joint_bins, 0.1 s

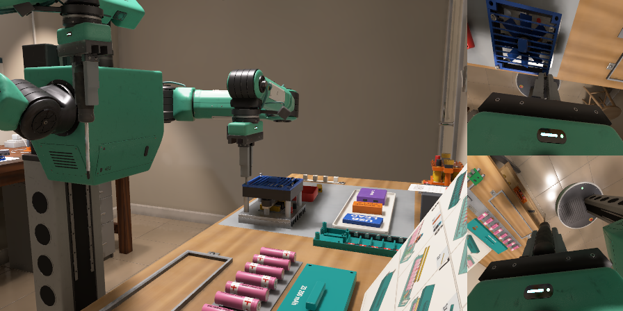R joints 155 71 -116 131 -51 105 -12, 334 -327 304, -1 0 -100, -95 32 1, 29. L joints 88 22 -80 110 92 -99 89, 487 15 123, 0 0 -100, 3 -100 0, 7. Torso joints 560. Base. Camera 877 -852 309, -43 89 -15, 90 44 -1

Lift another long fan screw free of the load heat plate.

128 128 128 128 128 128 128 0 130 128 129 128 130 127 128 0 128 128 128 128
